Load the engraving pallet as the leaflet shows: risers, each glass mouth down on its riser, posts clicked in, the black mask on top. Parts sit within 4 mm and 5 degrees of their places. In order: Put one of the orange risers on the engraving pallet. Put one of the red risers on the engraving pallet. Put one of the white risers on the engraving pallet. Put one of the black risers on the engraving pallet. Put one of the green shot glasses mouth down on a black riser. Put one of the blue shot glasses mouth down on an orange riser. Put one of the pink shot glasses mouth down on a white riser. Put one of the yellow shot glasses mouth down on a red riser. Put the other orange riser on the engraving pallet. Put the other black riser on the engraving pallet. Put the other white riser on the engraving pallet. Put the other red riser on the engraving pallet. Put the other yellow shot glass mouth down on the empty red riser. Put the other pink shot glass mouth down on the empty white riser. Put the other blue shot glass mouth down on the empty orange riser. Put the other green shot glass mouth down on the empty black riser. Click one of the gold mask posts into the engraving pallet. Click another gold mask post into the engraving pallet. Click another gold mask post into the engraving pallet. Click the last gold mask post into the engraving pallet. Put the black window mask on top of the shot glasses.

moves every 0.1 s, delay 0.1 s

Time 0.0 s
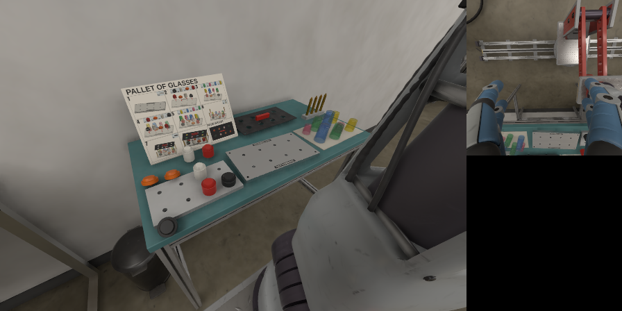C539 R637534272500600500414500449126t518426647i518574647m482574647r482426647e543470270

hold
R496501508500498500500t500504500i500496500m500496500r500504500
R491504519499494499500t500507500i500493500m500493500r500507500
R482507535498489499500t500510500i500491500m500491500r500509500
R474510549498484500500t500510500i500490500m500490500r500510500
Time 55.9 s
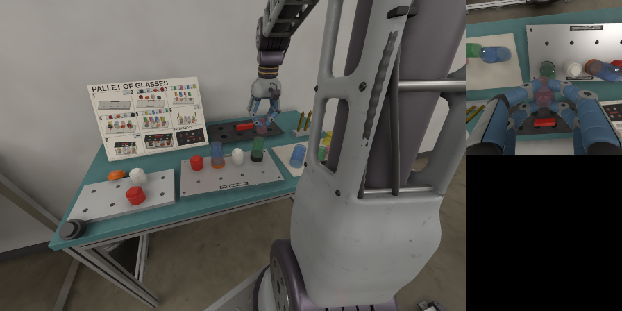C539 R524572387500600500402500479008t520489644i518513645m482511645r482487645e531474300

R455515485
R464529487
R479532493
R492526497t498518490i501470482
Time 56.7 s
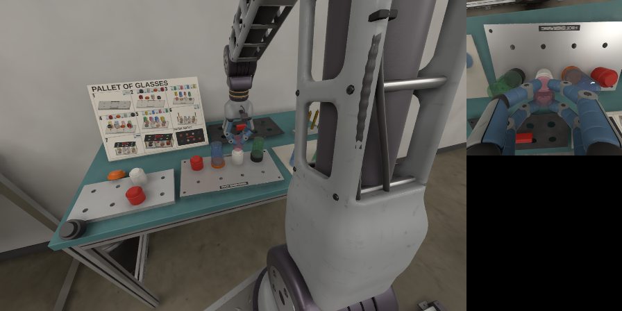C539 R505587380500600500402500479008t520489644i518513645m482511645r482487645e525474302

hold
R500500500
Ri501471484m501471482
hold
R500501500
R500505500i501471484m501470482r501529484
R499509501i501471484m501470481r501529483
R499511501
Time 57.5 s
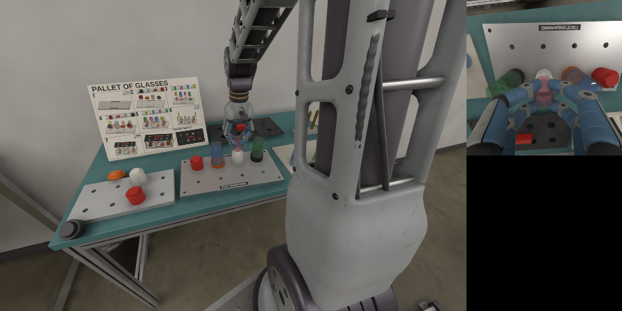C539 R505588380500600500402500479008t520489644i518513645m482511645r482487645e525475303

R499510500i501471484m501470481r501529484
R500506499i501471484m501470481r501529484
Ri501471484m501470481r501530483
Ri501471484m501470481r501530483
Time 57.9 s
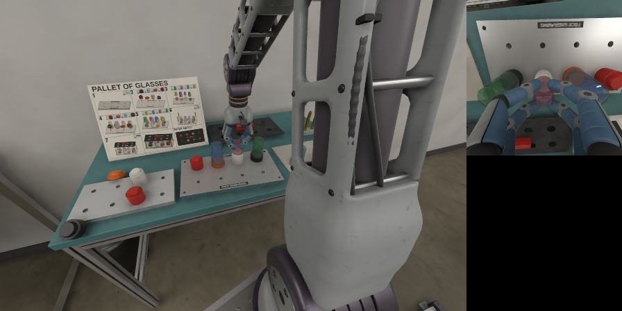C539 R505591380500600500402500479008t520489644i518513645m482511644r482487645e524475305

R500502500i501471484m501470481r501530483
Rt499513494i501477489m501477487r501523489
Rt499505498i500492497m500491496r500508497
R500501500t500499500i500501500m500501500r500499500
hold
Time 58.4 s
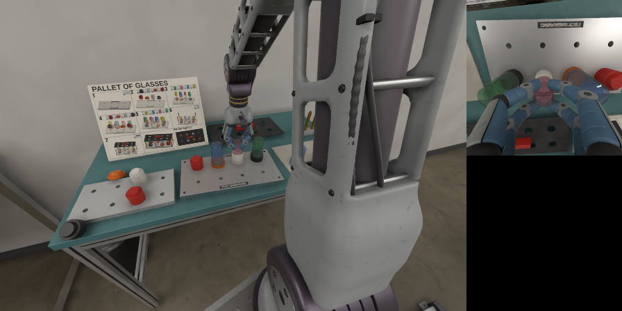C539 R505591380500600500402500479009t520488645i518513645m482512645r482486645e524475305

R500500500i500501500m500501500
R500497500t500500499i500501500r500499500
R501491500t500498500i500503500m500503500r500497500
R504476501t499492501i500508501m500509501r500492501
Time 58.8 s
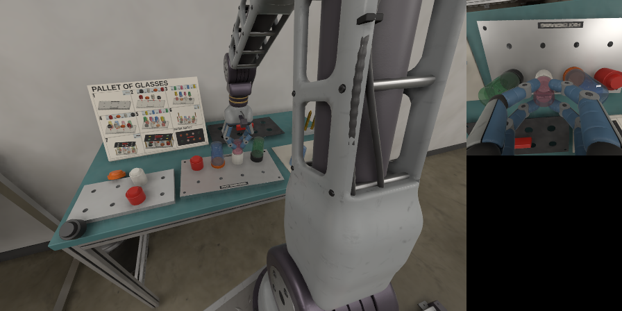C539 R505590380500600500402500479013t520486644i518515645m482514645r482484645e524475304

R511464504t499485501i500514501m500515501r500487501
R527471509t499486501m500514501
R543487514t499492501i500507501m500508501r500493501
R550499517
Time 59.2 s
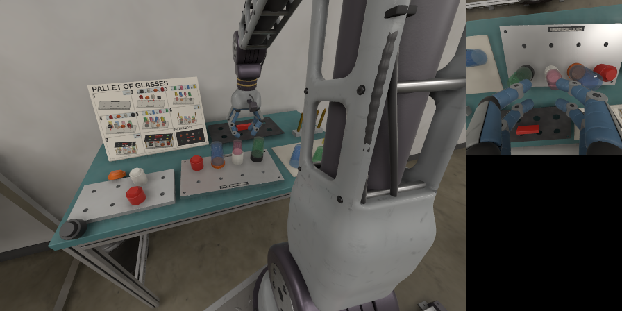C539 R513579383500600500402500479041t519472646i518528646m482528646r482472646e527474300

R552504517
R552507517
R552507517
R551508517
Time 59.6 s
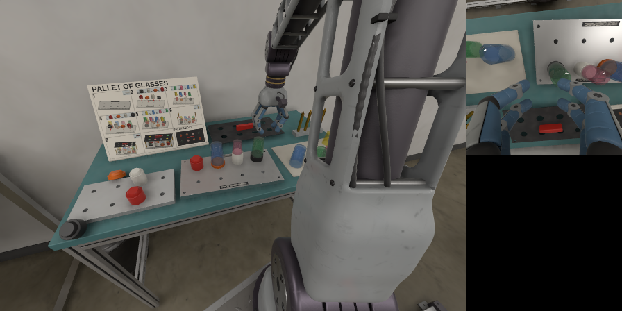C539 R536580391499600500402499479043t518470646i518529647m482530647r482471647e533475305

R552507517
R552507517
R551507517
R551507517
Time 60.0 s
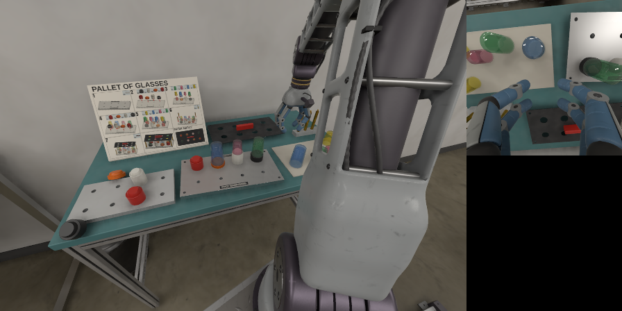C539 R558584398499600500402499479043t518470646i518529647m482530647r482471647e541479314

R552506517
R552506517
R551507517
R551507517
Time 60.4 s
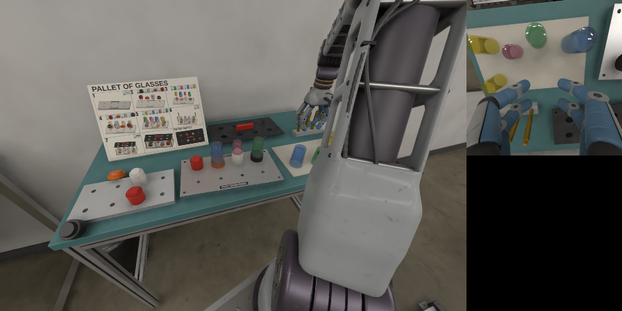C539 R581586406499600500402499479043t518470646i518529647m482530647r482471647e551485323

R551507517
R551509517
R548511516
R534514512
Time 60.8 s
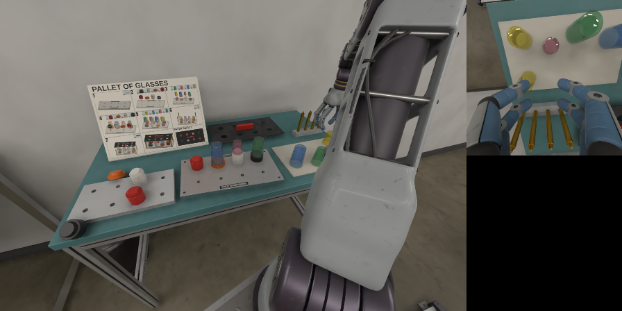C539 R603590413499600500402499479043t518470646i518529647m482530647r482471647e563495332

R519516506
R507513502
R502508501
hold
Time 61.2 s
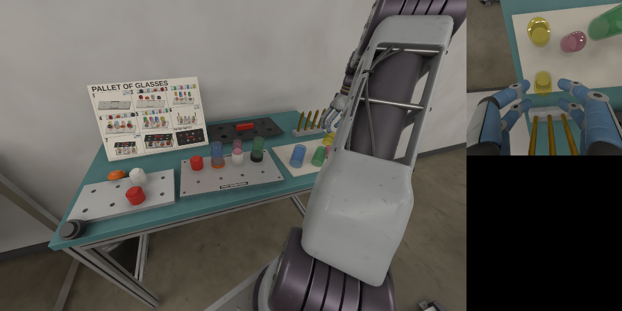C539 R611595416499600500402499479043t518470646i518529647m482530647r482471647e569501337

R500502500
hold
hold
hold
R501509500t500503500i500496500m500496500r500504500
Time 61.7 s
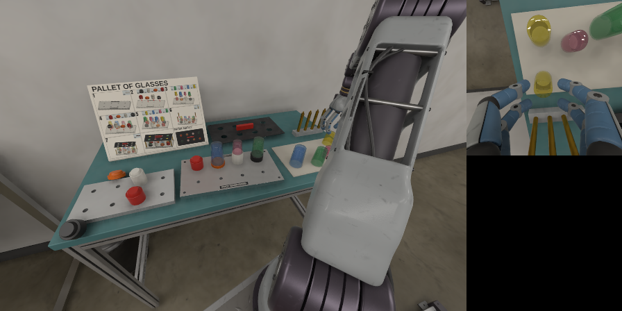C539 R611596416500600500402500479043t518470646i518529647m482530647r482471647e569502337

R501517500t500507500i500493500m500493500r500507500
R501518500t500509500i500490500m500490500r500510500
R501512500t500510500i500493500m500489500r500507500
R500507500t500505500i500495500m500495500r500505500
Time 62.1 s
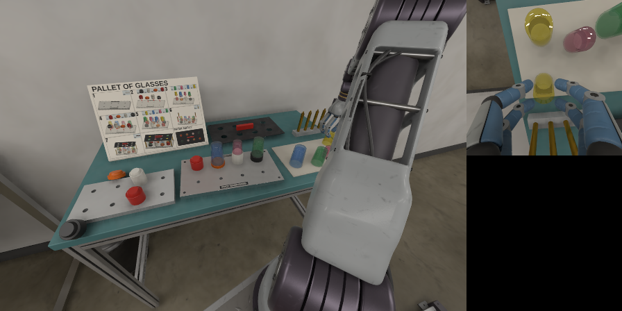C539 R611602416500600500402500479030t518477646i518523647m482524647r482477647e570503339

Ri500498500r500502500
Rt500507498i500488496m500488496r500513496
Rt500514494i500478490m500478490r500523490
R500498500t500514494m500478490
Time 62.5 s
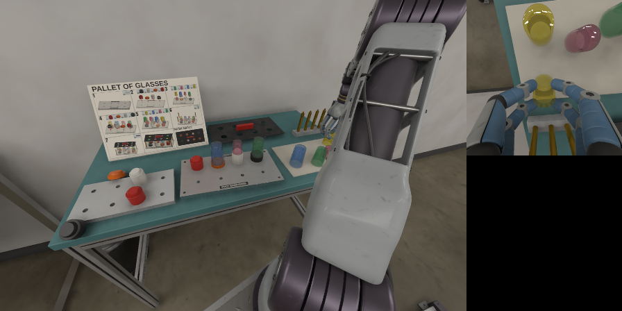C539 R611603416500600500402500479018t518483646i518517646m482517647r482483646e570504339

R500487500t500514494i500481491m500479490r500522490
R499473500i500480491m500479490
R492461498t499512495i500481492m500479491
R483455495
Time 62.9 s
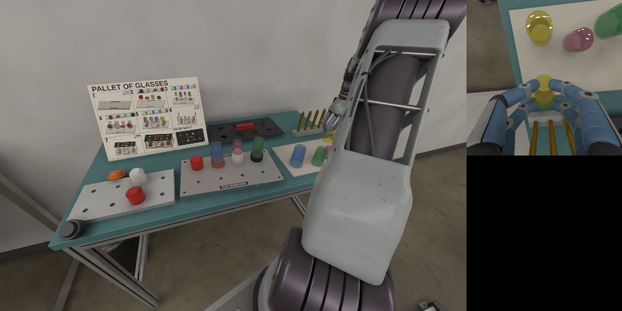C539 R611598416500600500402500479012t519486645i518514645m482515645r482484646e570502338

R471458491t499513494i500479490m500477489r500524489
R461467488t499514493i500477489m500475488r500526487
R453477486
R450485485
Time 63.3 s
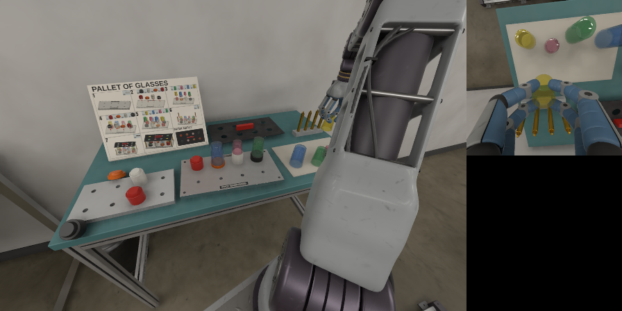C539 R599581412500600500402500479012t519486645i518514645m482515645r482484646e561492329

R449491485
R448494485
R448495485
R448495485
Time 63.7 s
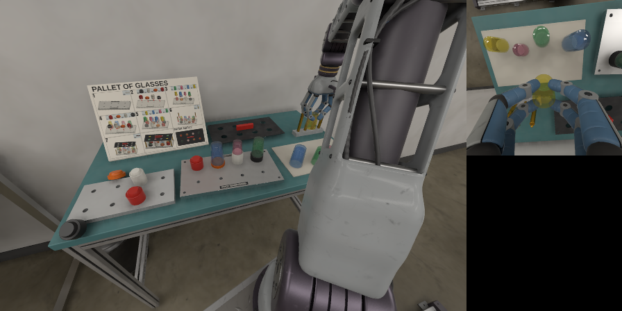C539 R577576406500600500402500479012t519487645i518514645m482515645r482484646e549483320

R448495484
R448495484
R448494484
R448495485
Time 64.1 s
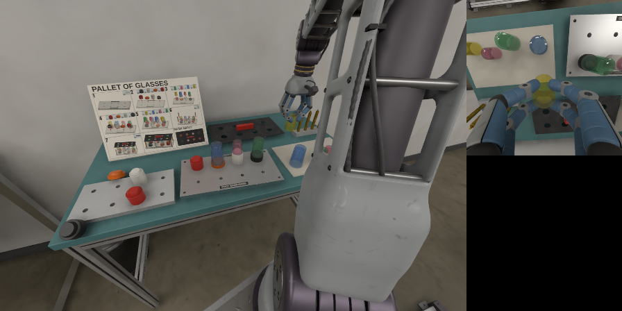C539 R554574399500600500402500479012t519487645i518514645m482515645r482484646e540478311

R448495485
R448495484
R448494484
R448495485
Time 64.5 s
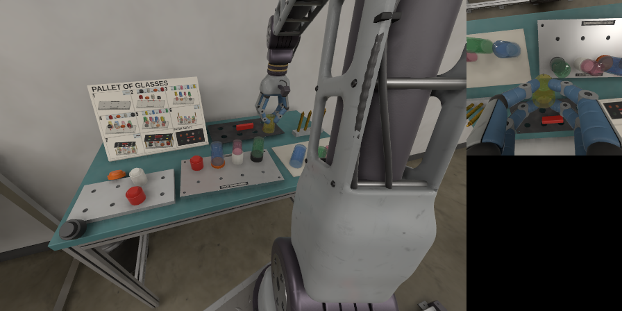C539 R531572392500600500402500479012t519487645i518514645m482515645r482484646e533475303

R448495484
R448495484
R448495484
R448495485
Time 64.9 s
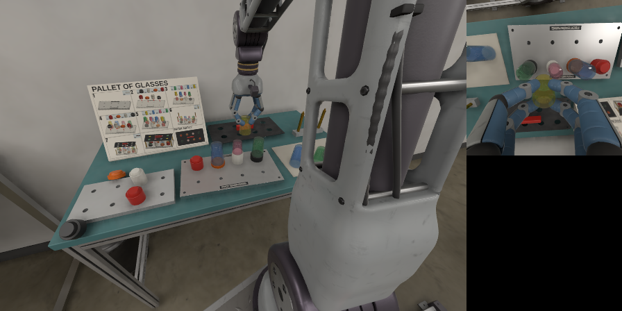C539 R509569385500600500402500479012t519487645i518514645m482515645r482484646e527473298

R448496485
R448499485
R448505485
R451512485
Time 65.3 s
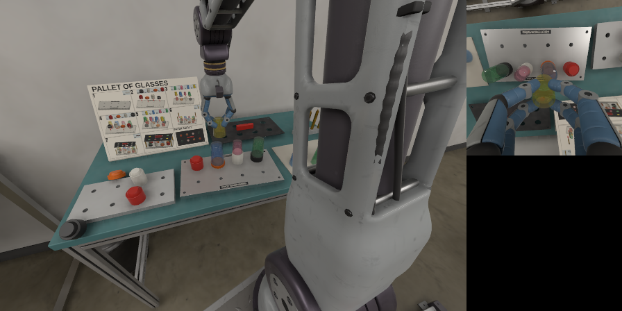C539 R486568378500600500402501479011t519487645i518514645m482515645r482484646e521473296

R459525487
R469536491
R482535495
R493527498
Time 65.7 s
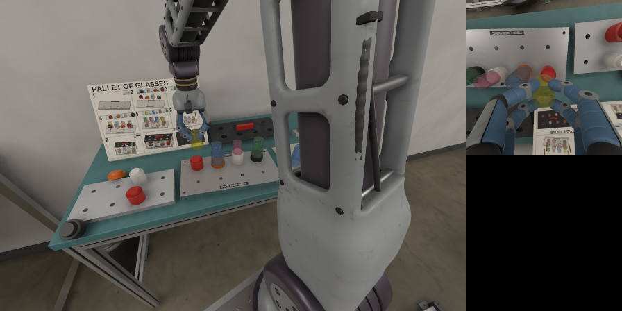C539 R468578373501600500402501479011t519487645i518514645m482515645r482484646e514475300

R499516500
R500508500
R501503500
hold
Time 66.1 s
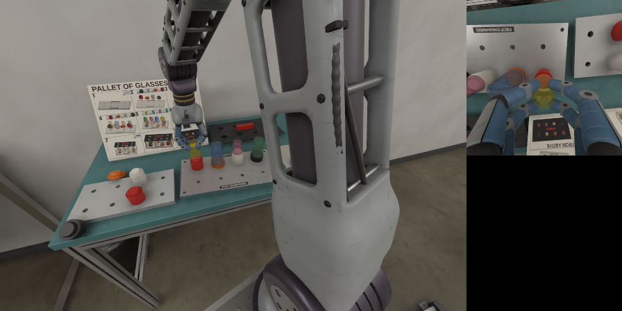C539 R466586372500600500402500479011t519487645i518514645m482515645r482484646e511477303

R500500500
hold
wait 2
R500505500
R500509499
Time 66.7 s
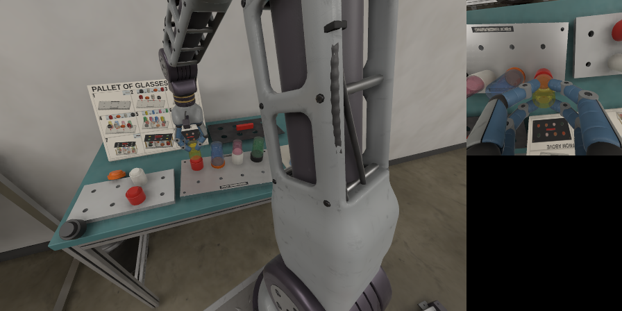C539 R466587372500600500402500479011t519487645i518514645m482515645r482484646e511477303

R500510499t499513494i500476488
R500508500
hold
R501501500
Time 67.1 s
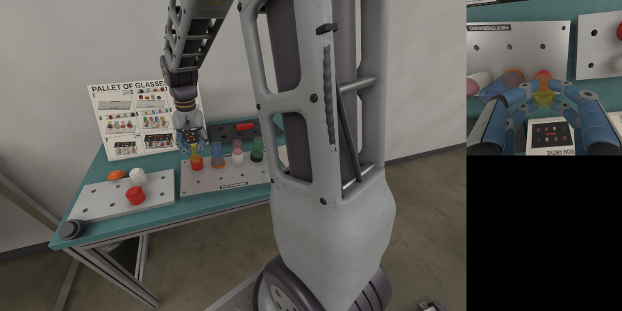C539 R466591372500600500402500479012t519487645i518514645m482515645r482484646e510478305

hold
R500500500
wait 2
Rt500507497i500487495m500487495r500514495
R500499500t500500499i500499500m500499500r500501500
Rt500499500i500501500m500501500r500499500
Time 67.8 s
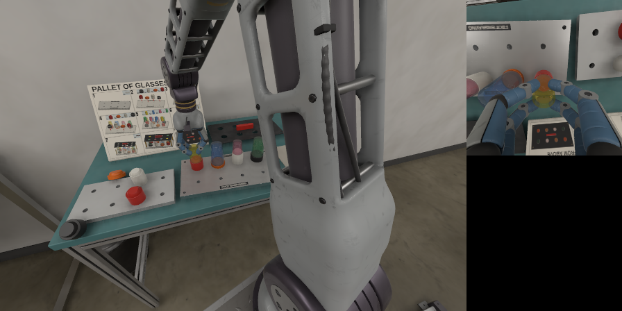C539 R466591372500600500402500479012t519486645i518514645m482515645r482484646e510478305

R500499500
R500496500t499500500i500501500r500500499
R499490500t500499500m500500499
R493477499499500500500t500495500i500505500m500505500r500496500
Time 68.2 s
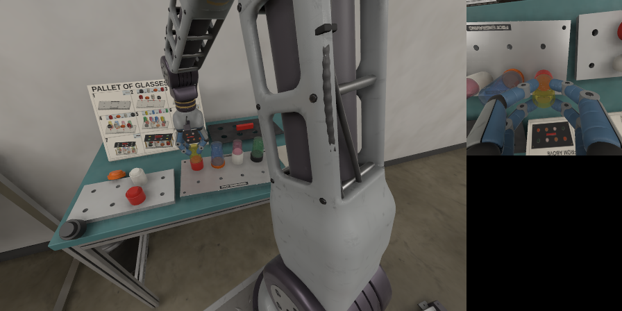C539 R466590372500600500402500479016t519484645i518516645m482517646r482482646e510478305

R484466499497500499500t499489500i500511500m500510500r500490500
R468472497494500498500t499485501i500515501m500514501r500487501
R454486496492500498500t499486501i500514501m500513500r500487500
R448501496490500498500t500492501m500509500r500492500
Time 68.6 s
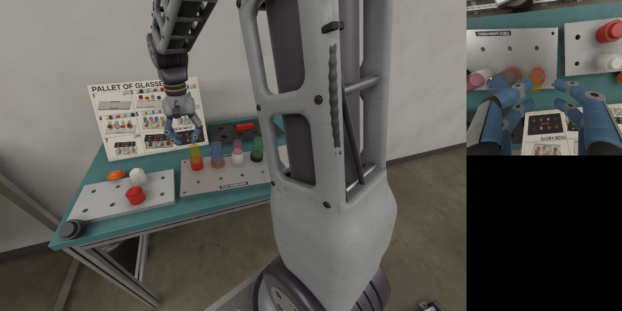C539 R458579371501600496402500479036t519473645i518526646m482526646r482473646e508478304

R447511496490500498500m500504500r500496500
R447518496490500498500
R448519496491500499500
R449521496491500499500
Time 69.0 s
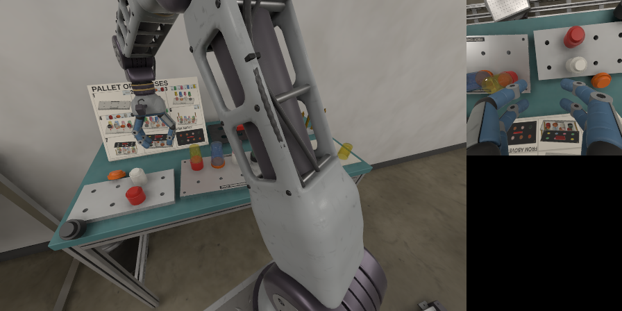C539 R436582369505598481402501479053t519465646i518534646m482534646r482465646e492488315

R449521496491500499500
R449522496491501499500
R450522496491501499500
R451523496491500499500
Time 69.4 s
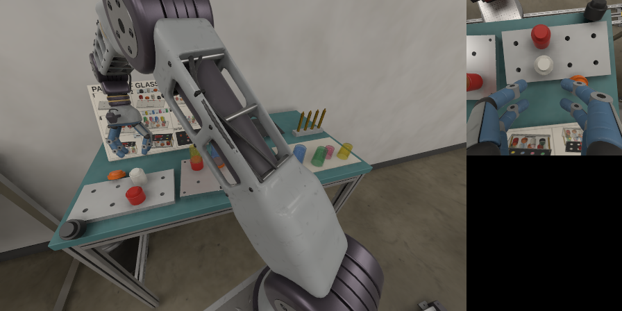C539 R413591367507595468402500479053t519465646i518534646m482534646r482465646e475505324

R454524496492500499500
R467523497494500499500
R481520499496500500500
R492513500
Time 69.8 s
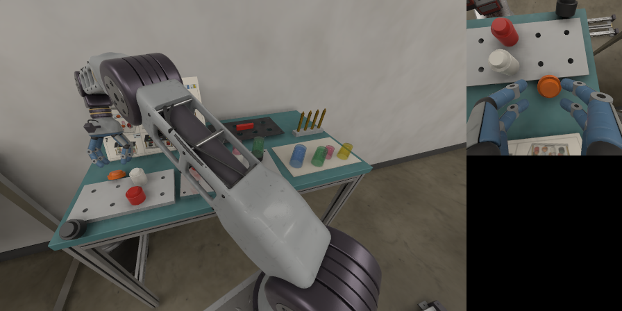C539 R395601365510590458402501479053t519465646i518534646m482534646r482465646e460528331

R497508500
R500504500
hold
hold
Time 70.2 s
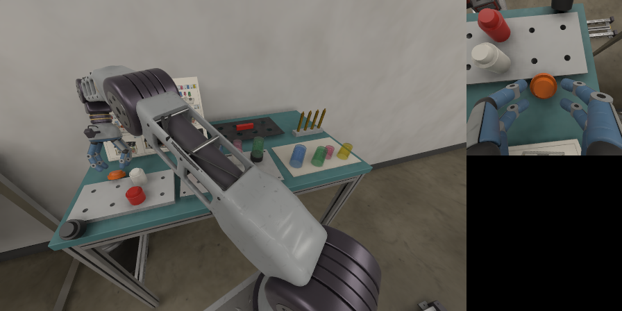C539 R393605365509589456402500479053t519465646i518534646m482534646r482465646e458532332

hold
hold
R502508496t500502500i500497500m500497500r500503500
R503516492t500506499i500491499m500491499r500510499
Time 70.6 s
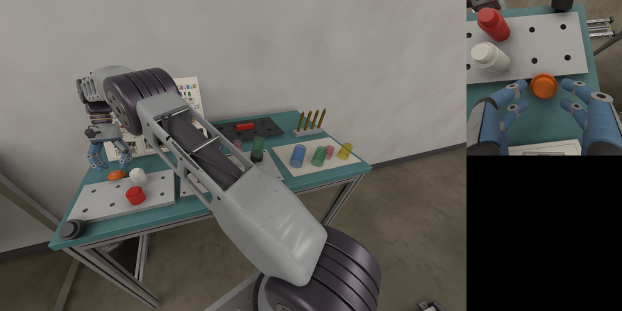C539 R393605364509590456402500479053t519465646i518534646m482534646r482465646e459532332

R502516492t500502500i500497500m500497500r500503500
R501511495t500498500i500502500m500502500r500498500
R500505498i500505501
hold
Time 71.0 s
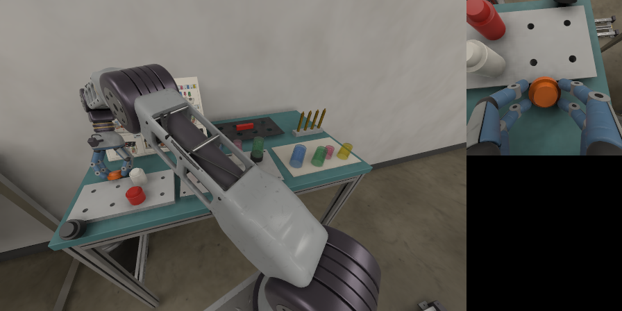C539 R394611362509589456402500479048t519467646i518531646m482531646r482469646e459530331

R500500500
hold
Rt500501501i500498500m500499501r500501501
Rt500504501i500495500m500496501r500504501
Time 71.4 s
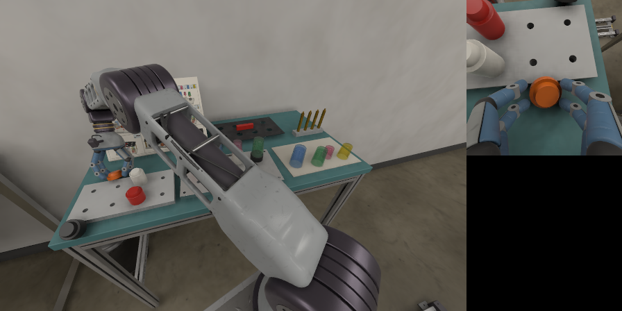C539 R394611362509589456402500479052t519466646i518534647m482533646r482467646e459530331

Rt500505500i500495500r500505500
Rt500502500i500499500m500499500r500501500
Rt500509498i500486497m500487497r500514497
Rt500518494i500474491m500474491r500526491
